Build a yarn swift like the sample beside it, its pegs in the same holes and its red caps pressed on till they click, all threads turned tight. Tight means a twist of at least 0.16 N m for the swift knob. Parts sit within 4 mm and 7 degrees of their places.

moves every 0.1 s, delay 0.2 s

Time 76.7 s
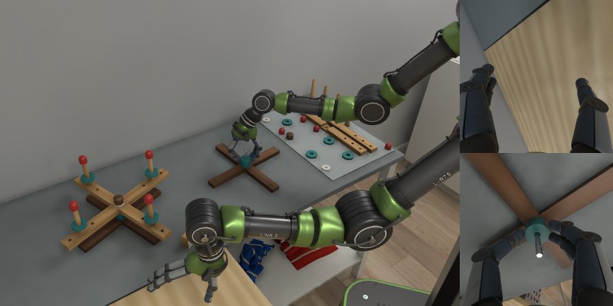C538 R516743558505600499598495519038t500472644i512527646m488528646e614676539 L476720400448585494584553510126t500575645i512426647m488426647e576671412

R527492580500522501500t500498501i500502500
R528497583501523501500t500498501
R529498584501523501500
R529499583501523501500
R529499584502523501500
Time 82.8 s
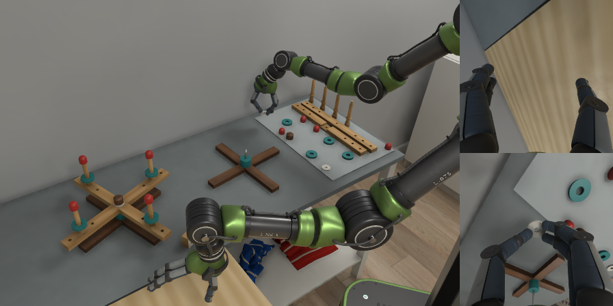C538 R535733618500600501599500490013t500485644i512517646m488515646e620672563 L476720400447585494584553510126t500575645i512426647m488426647e576671412

R478489427499457500500m500487495
R478492426499457500500t500516492i500486494m500486494
R478495425499457500500t500517492i500485494
R477496425499457500500t500518492m500485494
R478498426499457500500t500519491i500484493m500485493
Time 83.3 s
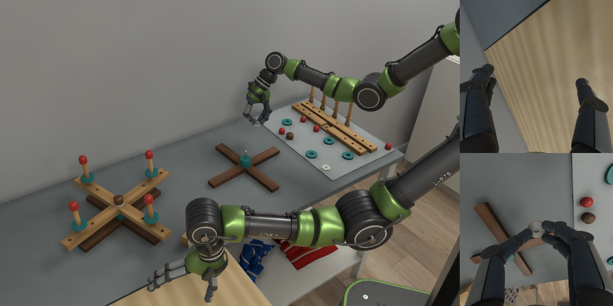C538 R526728590500600501588499547013t500485643i512517646m488515646e618674555 L476720400447585494584553510126t500575645i512426647m488426647e576671412

R479498432499460500500t500519490m500484493
R482499439499465500500t500520490i500483493m500483493
R486501452499473501500t500517492i500485494m500485494
R491503466499481500500t500516492i500486494m500486494
R496502481499489500500
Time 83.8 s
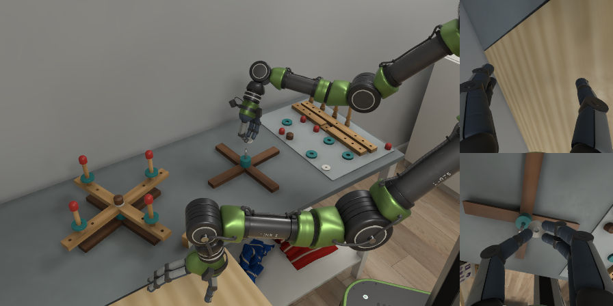C538 R518727562500600501551499586013t500485643i512517646m488515646e609671547 L476720400448585494584553510126t500575645i512426647m488426647e576671412

hold
hold
hold
hold
hold
hold
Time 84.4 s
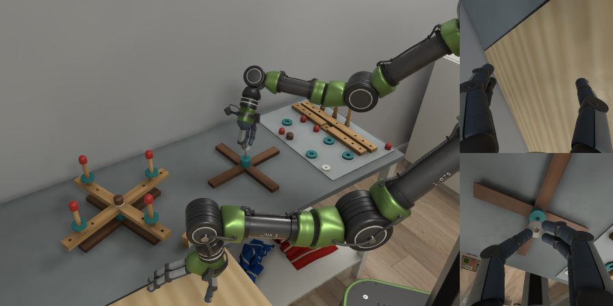C538 R516728556500600500539500592013t500485643i512517646m488515646e606668545 L476720400448585494584553510126t500575645i512426647m488426647e576671412

hold
hold
R501500501
hold
hold
R502499501
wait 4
R502500500
R502501500501500499500
R503502500501500498500
R503502500501500497500
R502503500
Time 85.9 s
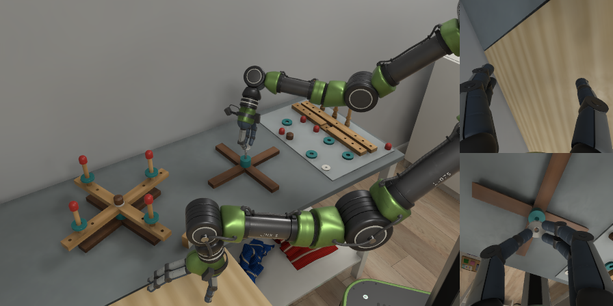C538 R516729556501600500539499592013t500485643i512517646m488515646e606668545 L476720400448585494584553510126t500575645i512426647m488426647e576671412

R502504501
R501504501
R501505501
R501505500
R502505500
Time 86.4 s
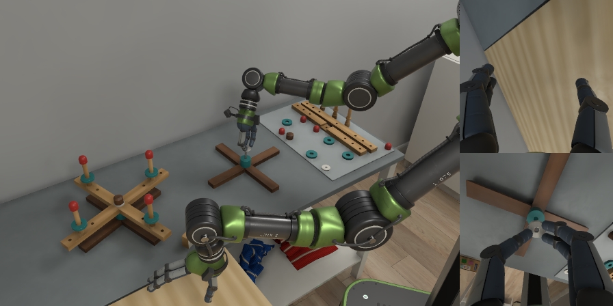C538 R517731556503600501539498592013t500485643i512517646m488515646e605667545 L476720400448585494584553510126t500575645i512426647m488426647e576671412

Rt500517492i500485494
R502502500
hold
hold
hold
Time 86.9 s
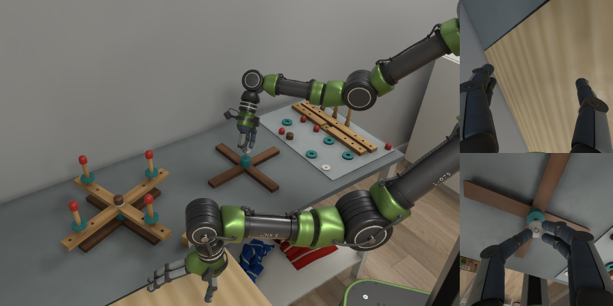C538 R517732556503600501539498592013t500485643i512517646m488515646e604667545 L476720400448585494584553510126t500575645i512426647m488426647e576671412

R502509500
R502518500
R502524500
R501523500
R501516500
hold
